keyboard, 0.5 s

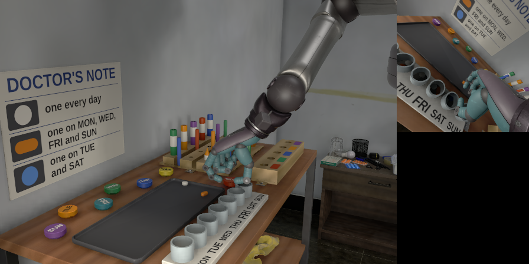R 67 317 796, 0 100 0, -95 0 32, 15, tips 18 26 107, 17 67 108, 6 44 72, -10 41 63, -22 40 56. Base. Camera 362, 0 24 97, 100 0 0

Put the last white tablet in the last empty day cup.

> a73 f24 w76 e8 x1 thumb -1 1 0 ring 0 1 1 little 0 0 1
